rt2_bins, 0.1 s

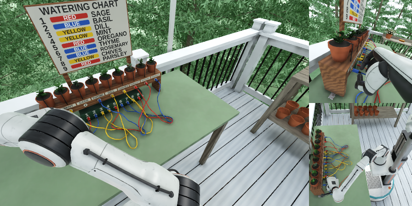R 683 284 127, 42 -19 -89, 0 -98 21, 5, tips 23 47 154, 25 86 156, 9 61 99, -14 59 87, -31 57 77. Base. Head -33 44. Camera 11 114 721, 61 -39 -69, -54 -84 0

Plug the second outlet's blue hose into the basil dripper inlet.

0 127 128 128 128 126 127 245 128 128 128 128 128 128 127 128 129 128 127 129 128 128 128 128 128 128 128 128
